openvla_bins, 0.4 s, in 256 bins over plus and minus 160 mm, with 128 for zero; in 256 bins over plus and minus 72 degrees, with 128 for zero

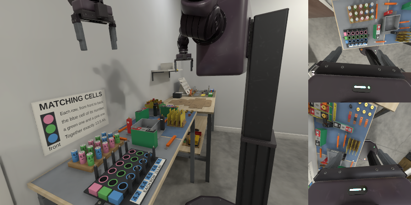R 230 -253 1082, 6 97 22, 100 -5 -4, 110. L -181 -189 466, 6 94 35, 55 -32 77, 110. Base. Camera 407, -5 -97 -22

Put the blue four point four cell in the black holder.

128 128 128 128 128 128 255 104 163 122 145 123 125 255 128 128 128
